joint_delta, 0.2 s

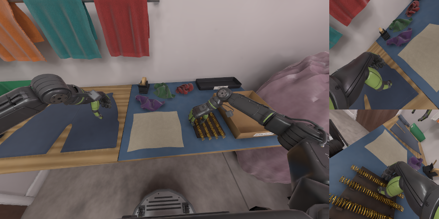R joints 63 48 -71 77 109 -72 -74, 493 -219 808, -1 0 -100, -6 100 0, 28, tips 15 25 125, 21 68 125, 4 69 125, -12 69 122, -28 71 109. L joints 77 68 -68 121 66 -74 43, 467 259 969, -1 0 -100, -98 18 1, 52, tips 15 -13 124, 21 -80 125, 4 -80 125, -12 -81 122, -27 -83 109. Torso joints 376. Base. Head -3 46. Camera 103 -4 1345, 69 -4 -72, -5 -100 0

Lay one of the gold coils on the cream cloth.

R494498500495498503493499t500500500i500500500m500500500r500500500l500500500 L500500500500500500500501t500500500i500499500m500500500r500500500l500500500 B500500500
